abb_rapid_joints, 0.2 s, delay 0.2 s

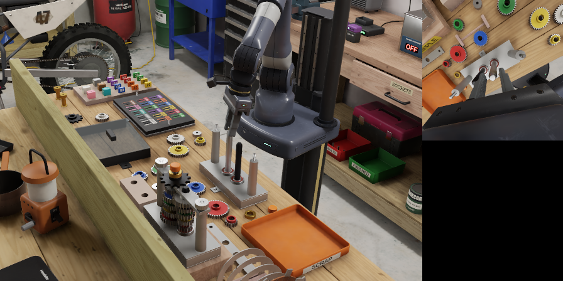R joints -28 21 91 -9 63 57, 451 173 187, 15 -8 -99, -43 -90 0, 31. Torso joints 514. Base. Camera 1472 1212 959, -59 -65 -49, -75 66 3
MoveAbsJ [-28.0,20.9,90.9,-9.0,62.6,57.1], vmax, fine, tool0;
g_MoveTo 30.6;
Set_torso [514.4];
Set_base [0.0,0.0,0.0];

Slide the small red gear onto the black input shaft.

MoveAbsJ [-27.1,25.0,75.6,-3.0,77.5,57.5], vmax, fine, tool0;
g_MoveTo 36.8;
